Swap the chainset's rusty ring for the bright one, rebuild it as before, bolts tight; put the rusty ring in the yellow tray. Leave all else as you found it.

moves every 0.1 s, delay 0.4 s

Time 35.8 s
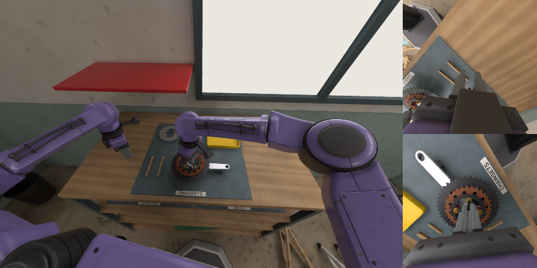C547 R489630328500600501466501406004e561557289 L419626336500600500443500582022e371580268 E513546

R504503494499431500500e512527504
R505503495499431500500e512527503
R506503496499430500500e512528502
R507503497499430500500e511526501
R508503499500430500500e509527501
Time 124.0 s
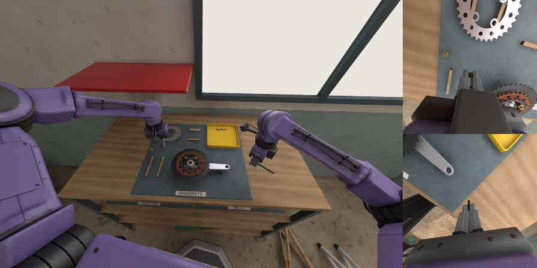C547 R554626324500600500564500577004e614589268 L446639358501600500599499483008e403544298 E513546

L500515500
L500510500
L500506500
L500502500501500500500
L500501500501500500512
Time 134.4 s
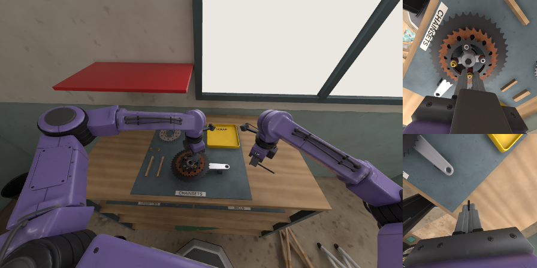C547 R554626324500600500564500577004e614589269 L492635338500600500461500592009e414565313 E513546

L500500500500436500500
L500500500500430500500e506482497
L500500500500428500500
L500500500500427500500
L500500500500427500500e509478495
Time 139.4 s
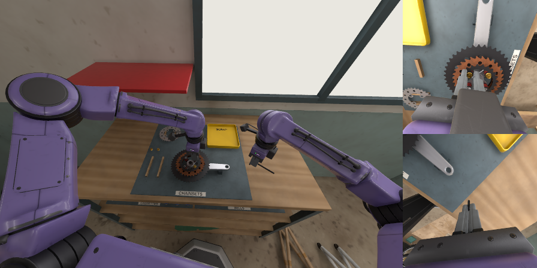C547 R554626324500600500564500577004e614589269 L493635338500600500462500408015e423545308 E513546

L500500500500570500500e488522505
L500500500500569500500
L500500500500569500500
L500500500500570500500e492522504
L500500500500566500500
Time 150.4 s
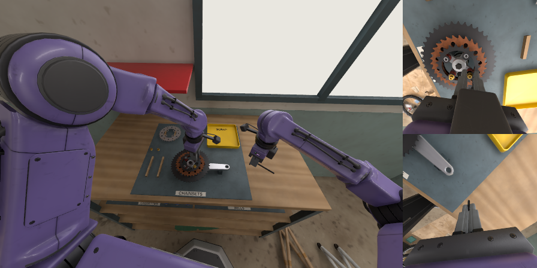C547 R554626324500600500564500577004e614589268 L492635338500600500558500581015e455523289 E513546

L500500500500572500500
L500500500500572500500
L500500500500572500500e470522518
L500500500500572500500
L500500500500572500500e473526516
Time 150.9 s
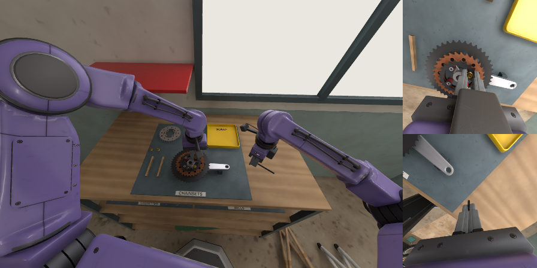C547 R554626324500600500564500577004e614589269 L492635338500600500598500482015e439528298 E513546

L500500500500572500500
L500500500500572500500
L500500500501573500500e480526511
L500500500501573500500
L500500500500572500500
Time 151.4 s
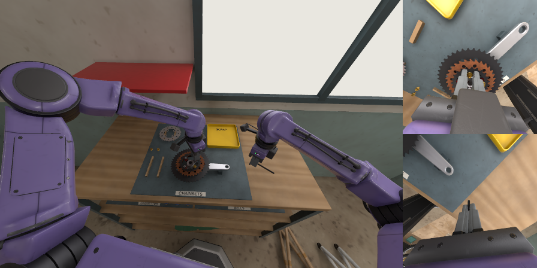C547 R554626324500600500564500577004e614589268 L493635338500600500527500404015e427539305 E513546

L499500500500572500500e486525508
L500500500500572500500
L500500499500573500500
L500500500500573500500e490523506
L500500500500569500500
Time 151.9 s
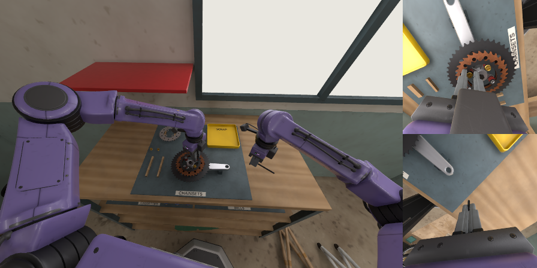C547 R554626324500600500564500577004e614589269 L493635338500600500425500434015e420549309 E513546

L500500500500547500500
L500500500500523500485
hold
L500500500500496500500
L500500500500474500500e500494498
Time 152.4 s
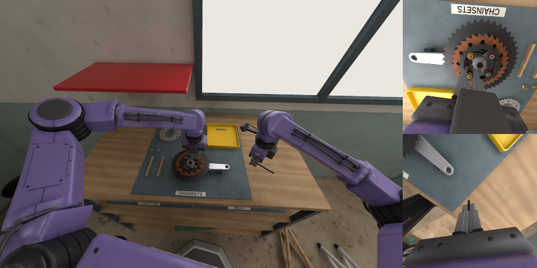C547 R554626324500600500564500577004e614589268 L492635338500600500405500531015e416559312 E513546

L500500500500452500500
L500500500500436500500e506481495
L500500500500430500500
L500500500500428500500e510478494
L500500499500427500500
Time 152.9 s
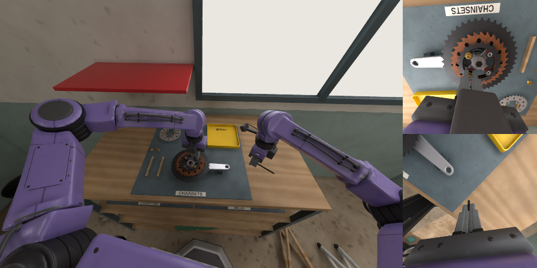C547 R554626324500600500564500577004e614589269 L493635338500600500401500511008e416557312 E513546

L500500499500427500500e513478493
L500500499500427500500
L500500500500427500500
L500500500500427500500e519476489
L500500500499428500500
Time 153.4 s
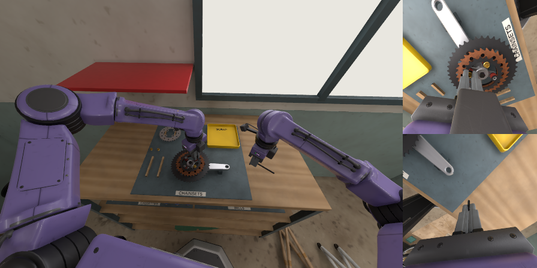C547 R554626324500600500564500577004e614589269 L493635338500600500446500416008e421547309 E513546

L500500500499428500500
L500500500500427500500e526476486
L500500500500427500500
L500500500500427500500
L500500500500428500500e531481483
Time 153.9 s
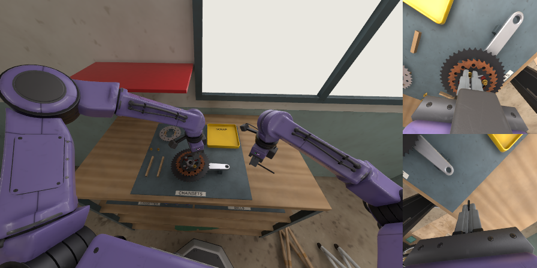C547 R554626324500600500564500577004e614589269 L493634338501600500552500415008e429536304 E513546

L500500500500428500500
L500500500500428500500
L500500500500428500500
L500500500500428500500e532491482
L500499500500428500500
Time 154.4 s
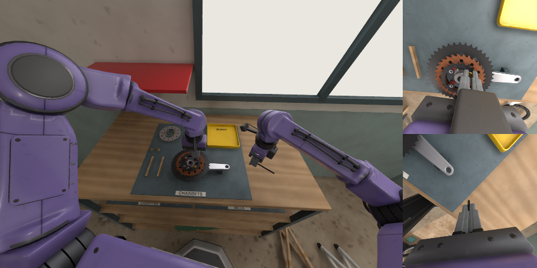C547 R554626324500600500564500577004e614589269 L492635338500600500599500510008e442526296 E513546

L499499500500427500500
L499498500500427500500
L500496500500432500500
L500497500500453500500e518499488
L500498500500477500500
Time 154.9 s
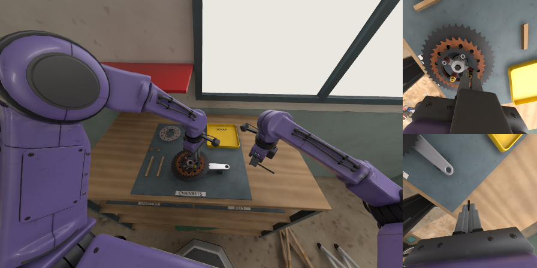C547 R554626324500600500564500577004e614589268 L492634338500600500533500594008e457522287 E513546

hold
L500500500500499500500
hold
L500499499
L500495499
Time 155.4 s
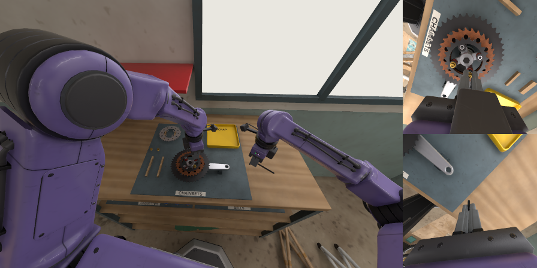C547 R554626324500600500564500577004e614589269 L492634338500600500470500595008e465522282 E513546

L499490500500503500500
L494487503500517500500
L487488507500534500500
L477492513500549500500
L467496518500557500500
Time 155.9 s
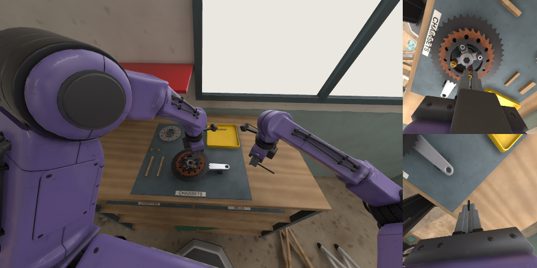C547 R554626324500600500564500577004e614589269 L492632338500600500471500596008e465521282 E513546

L458500523500561500500e445507525
L452504525500563500500e440513526
L449511527500563501500e440519526
L448518527500562501500e443525524
L450523526500562501500e446531523
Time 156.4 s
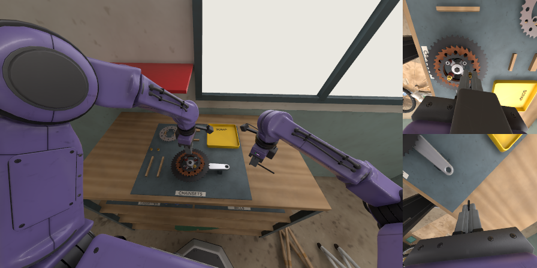C547 R554626324500600500564500577004e614589269 L482629344501600500540500592008e448520288 E513546

L453527525500563500500
L460528521501563500500
L468527517501559500500
L479523511501545500500
L489520505501528501500
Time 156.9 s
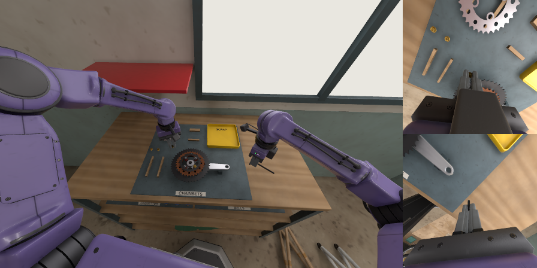C547 R554626324500600500564500577004e614589268 L460636355500600499598500518008e422532299 E513546

L496517502501514501500e494514506
L500515500e498510505
L501510500500501500500e499507504
L500506500e501503502
Le501501501
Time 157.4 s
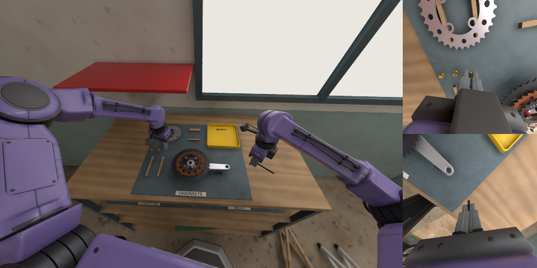C547 R554626324500600500564500577004e614589268 L450647360500600500590500457008e413543303 E513546

L500501500500500500513
hold
hold
hold
hold
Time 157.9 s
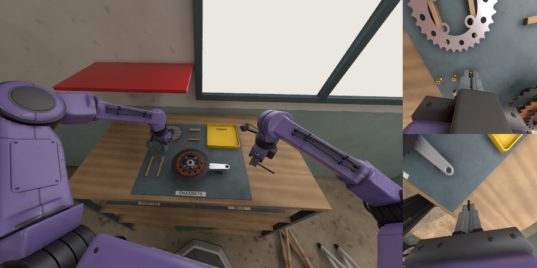C547 R554626324500600500564500577004e614589269 L450650360500600500590500456020e412545304 E513546

hold
L501494499500504500500
L502488498500510500500
L506483495500529500500
L511482491500548500500
L517481486500562500500e482506494
L520481483500566500494e483508495
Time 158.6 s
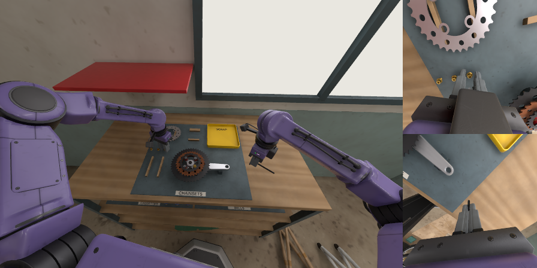C547 R554626324500600500564500577004e614589268 L450649360500600500589500454021e412544303 E513546

L524480480500567500500e486507496
L527480478500567500500e491505497
L530480476500567500500e495504499
L532482474500567500500e498505502
L533485473500567500500e501505504
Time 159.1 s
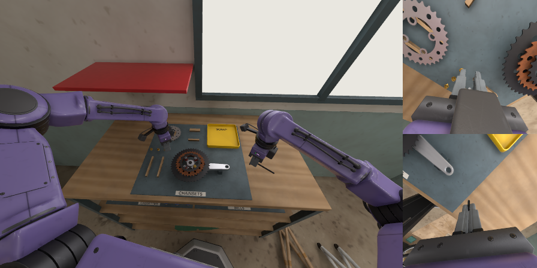C547 R554626324500600500564500577004e614589269 L457641355500600500529500404015e405546301 E513546

L533488472499567500500e504506506
L533493473500567500500e507507508
L533496473500567500500e509509510
L532498474500567500500e510511512
L530499476500567500500e511512512
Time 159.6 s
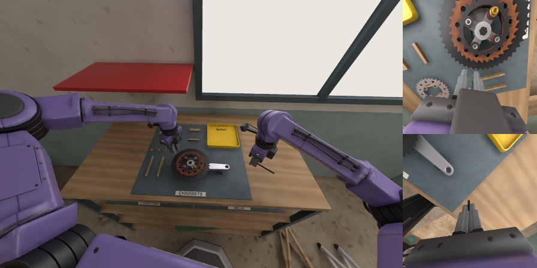C547 R554626324500600500564500577004e614589269 L470633344500600501432500427015e404548302 E513546

L527500478500567500500e510513512
L523501481500567500500e509515511
L519503484500567500500e508517511
L515506487499564500500e506518510
L510509492499545500500
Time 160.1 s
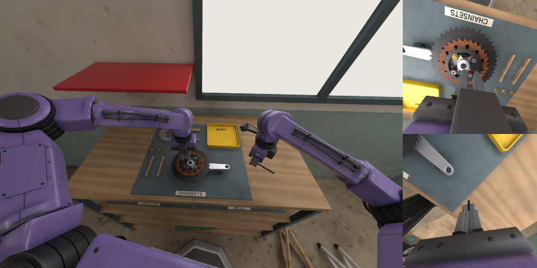C547 R554626324500600500564500577004e614589269 L485631332500600500402500522015e409553307 E513546

L504512496500524500500
L501510499
L500507500
hold
L500501500500500500485
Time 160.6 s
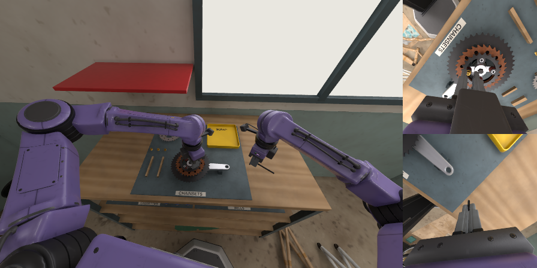C547 R554626324500600500564500577004e614589269 L492633326499600500456500590015e412559311 E513546

hold
hold
hold
hold
hold
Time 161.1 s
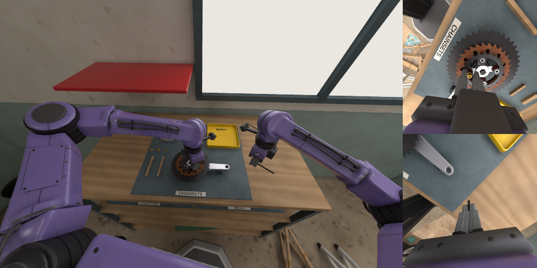C547 R554626324500600500564500577004e614589269 L492636326500600500460500592009e412560311 E513546

L500500500500476499500
L500500500500453499500e503488497
L500500500500437500500
L500500500499434500500
L500500500499433500500e508480495
L500500500500432500500
L500500500500432500500
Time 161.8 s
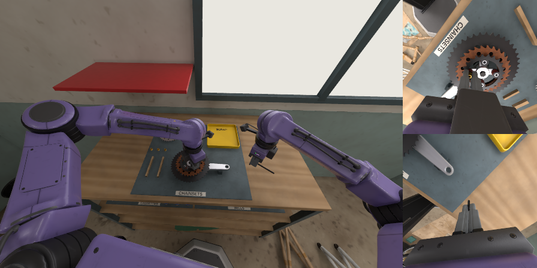C547 R554626324500600500564500577004e614589269 L492636327500600500431500572008e413556310 E513546

L500500500500432500500e512478493
L500500500500432500500
L500500500500433500500
L500500500500433500500e517476490
L500500500499433501500
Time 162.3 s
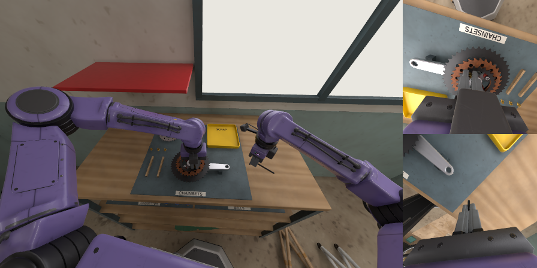C547 R554626324500600500564500577004e614589269 L492636326501600500403501477008e418546307 E513546

L500500500499432500500
L500500500500432500500e522476486
L500500500500432500500
L500500500500433501500
L500500500500433500500
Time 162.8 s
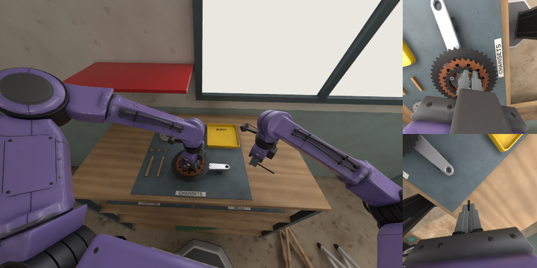C547 R554626324500600500564500577004e614589269 L492636327500600500471500404008e425536303 E513546

L500500500500433500500e529480481
L500500499500433500500
L500500499500433500500
L500500499500433500500
L500500499500432501500e531489481
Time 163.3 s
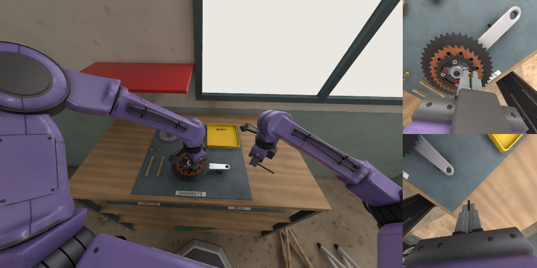C547 R554626324500600500564500577004e614589269 L492636327500600500569500427008e437525295 E513546

L500500499500432501500
L500500499500433500500
L500500499500433500500
L500500499500437500500
L500500500500456500500
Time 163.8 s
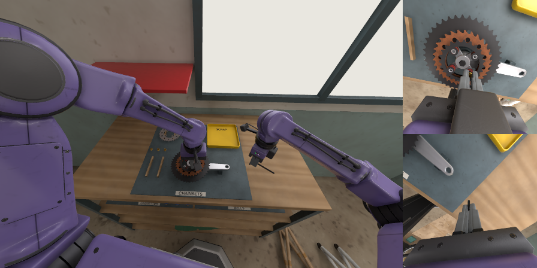C547 R554626324500600500564500577004e614589269 L492636326500600500597500524008e451519286 E513546

hold
L500500500500494500500
hold
hold
L500500499500524500510
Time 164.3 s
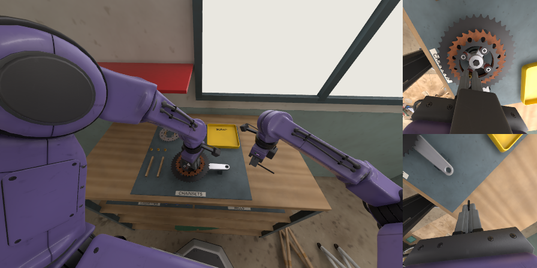C547 R554626324500600500564500577004e614589269 L492636327500600500543500590008e461518279 E513546

L500500499500547500507
L500500500500563500500e470503519
L499500500500567500500
L500500501500568500500
L500500500500568500500
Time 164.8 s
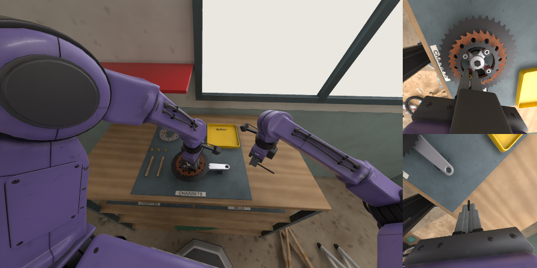C547 R554626324500600500564500577004e614589269 L492636326500600500554500584017e459518281 E513546

L500500500500568500500e467512522
L500499500500568500500
L500500500500568500500
L500500500500568500500e469520520
L500500500500567500500
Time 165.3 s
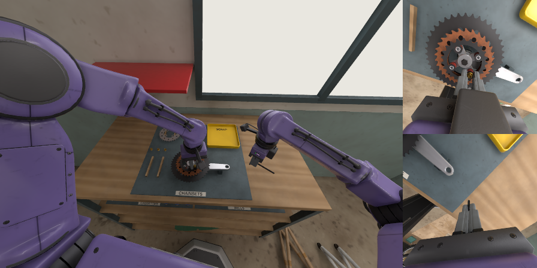C547 R554626324500600500564500577004e614589268 L492635326500600500600500496015e445521290 E513546

L500500500501567500500
L500500500501567500500e473524517
L500500500500568500500
L500500500500568500500
L500500500500568500500
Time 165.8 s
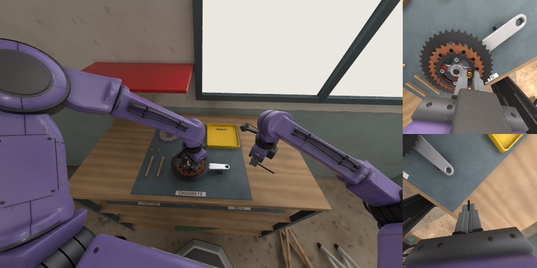C547 R554626324500600500564500577004e614589269 L492635326500600500546500411015e431530299 E513546

L500500500500568500500e481526512
L500500500500568500500
L500500500500568500500
L500500500500568500500e486524509
L500500500500568500500
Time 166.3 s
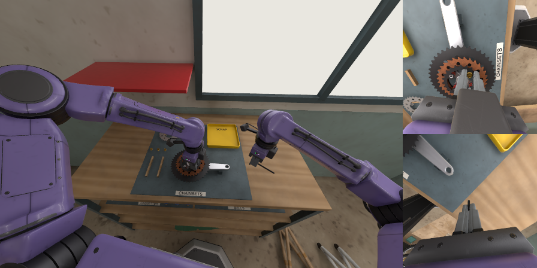C547 R554626324500600500564500577004e614589268 L492635326500600500445500416015e421541305 E513546

L500500500500568500500
L500500500500567500500e490523506
L500500500500568500500
L500500500500568500500
L500500500500564500500
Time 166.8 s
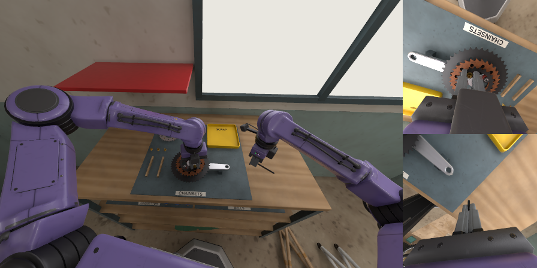C547 R554626324500600500564500577004e614589268 L492636326500600500400500506015e415552309 E513546

L500500500500544499500
L500500499500522499485
L500500500500506500500
L500500500500496500500e499501500
L500500500500474500500e502496499
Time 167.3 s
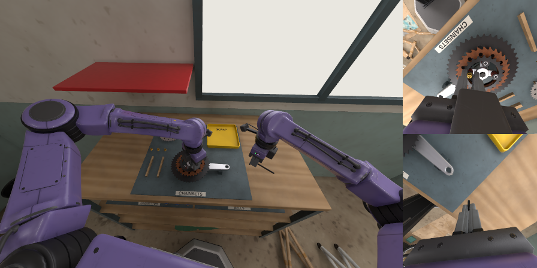C547 R554626324500600500564500577004e614589268 L492635326500600500453500588015e412560311 E513546

L500500500500452500500
L500500500500436500500
L500500500500430500500e508479496
L500500500500428500500
L500500500500427500500e509479494
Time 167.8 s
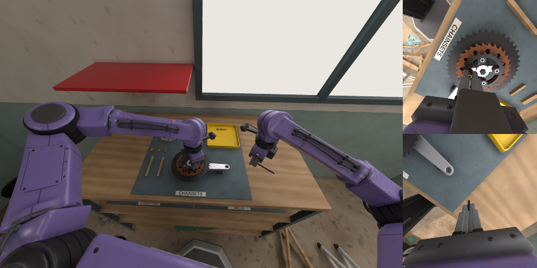C547 R554626324500600500564500577004e614589269 L492635327500600500448500585008e412558311 E513546

L500500500500427500500
L500500500500427500500
L500500500500427500500e515475491
L500500500499427500500
L500500500499428500500
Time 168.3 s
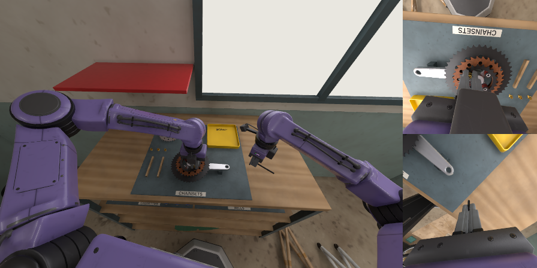C547 R554626324500600500564500577004e614589269 L492635327500600500400500493008e416549308 E513546

L500500500499428500500e521474488
L500500500500428501500
L500500500500427501500e525475485
L500500500500427501500
L500500500500427500500
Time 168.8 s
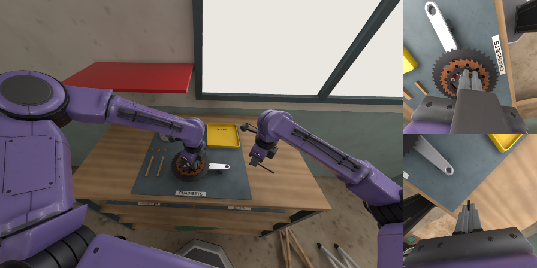C547 R554626324500600500564500577004e614589269 L492635327501600500463500407008e424537303 E513546

L500500500500428500500
L500500500500428500500e532480479
L500500500500428500500
L500500500500428501500
L500500500500428501500e534488478
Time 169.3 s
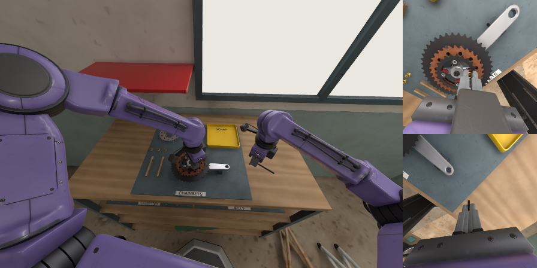C547 R554626324500600500564500577004e614589269 L492635326500600500568500427008e436526295 E513546

L500500500500428501500
L500500500500428500500
L500500500500427500500
L500500500501427501500e533497479
L500500500501432501500e524499485
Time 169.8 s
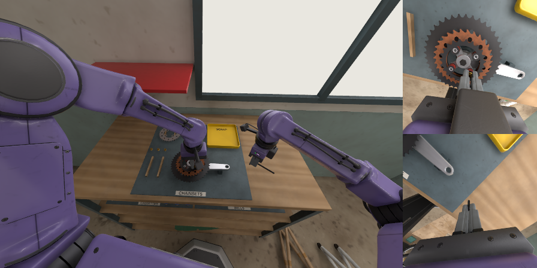C547 R554626324500600500564500577004e614589269 L492635326500600500596500529008e451519286 E513546

L500500500500453501500
L500500500500477500500
L500500500500493500500
hold
hold
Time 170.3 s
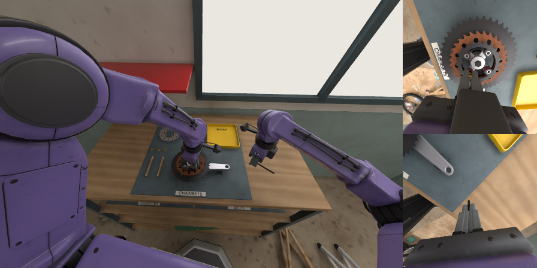C547 R554626324500600500564500577004e614589269 L492635327500600500518500598008e463518278 E513546

L500500500500524500510
L500500500500548500507e476500515
L500500500500565499500
L499500500500569499500
L499500500500570500500
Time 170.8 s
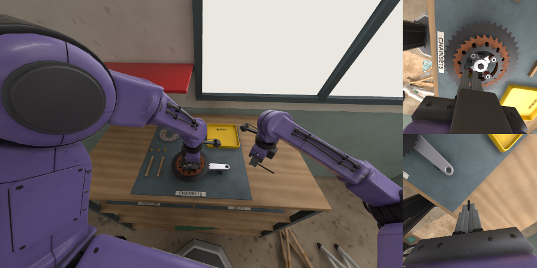C547 R554626324500600500564500577004e614589269 L492635327500600500507500600008e463518278 E513546

L500500499500570500500
L501500500500569500500e467511522
L500500500500569500500
L499500501500569500500
L499500500500569500500e468519521
